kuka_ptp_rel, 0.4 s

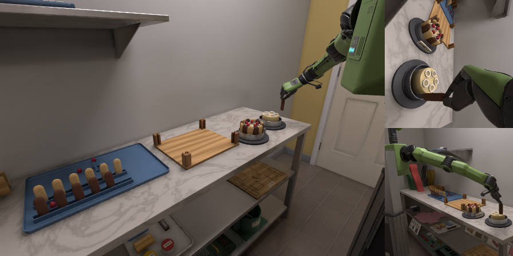R joints -40 74 27 56 30, 202 -788 998, 27 -51 -82, 88 48 -1, 0, tips 15 38 124, 16 58 125, 7 45 63, -10 43 56. Torso joints 839. Base. Camera 291 549 1323, 34 -85 -39, -93 -36 -3

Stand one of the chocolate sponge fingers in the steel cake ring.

PTP_REL {A1 0.03, A2 -0.04, A3 0.14, A4 -0.18, A5 -0.06}
SET_torso({t1 -28.5})
